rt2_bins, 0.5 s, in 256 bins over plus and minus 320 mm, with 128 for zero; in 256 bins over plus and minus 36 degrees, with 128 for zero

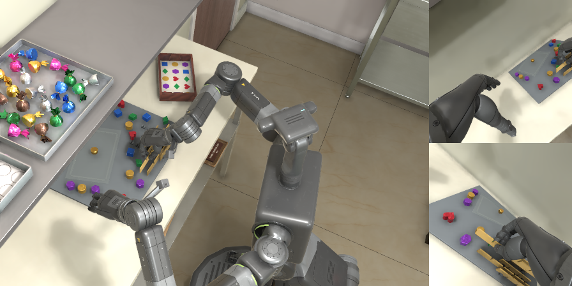R 508 -97 99, 8 0 -100, 99 -6 8, 0, tips 15 41 124, 24 55 125, 7 53 125, -10 42 56, -22 42 51. L 495 239 267, 6 -18 -98, -94 33 -11, 96, tips 15 12 123, 21 -106 124, 4 -106 125, -13 -107 122, -28 -104 102. Base. Camera 217 907 1495, 5 -63 -77, -96 -24 13

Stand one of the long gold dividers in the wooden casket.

0 133 79 128 128 128 151 255 128 128 128 128 128 128 128 128 128 128 128 128 128 128 128 128 128 128 128 128 128 0 128 128 128 128 128 128 128 128 128 128 128 128 128 128 128 128 128 128
